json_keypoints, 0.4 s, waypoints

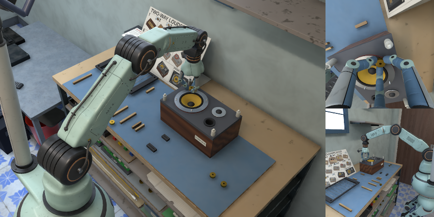R 625 92 154, -1 0 -100, 64 -77 0, 16, tips 0 -15 146, 15 8 146, -14 8 146. Base. Camera -233 -644 1115, 49 52 -70, 73 -68 0
{"arm": {"points": [626.0, 92.5, 274.1, 613.8, 106.2, 154.2, 636.8, 78.3, 154.1], "thumb": [0.0, -14.9, 146.1], "index": [15.2, 8.5, 145.9], "middle": [-14.0, 7.8, 146.4]}, "base": [0.0, 0.0, 0.000]}

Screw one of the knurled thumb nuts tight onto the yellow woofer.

{"arm": {"points": [627.5, 93.2, 274.1, 630.2, 103.1, 154.0, 624.1, 82.6, 154.1], "thumb": [0.0, -5.5, 141.5], "index": [1.6, 1.2, 138.3], "middle": [-0.9, 0.9, 139.4]}, "base": [0.1, 0.0, 0.000]}
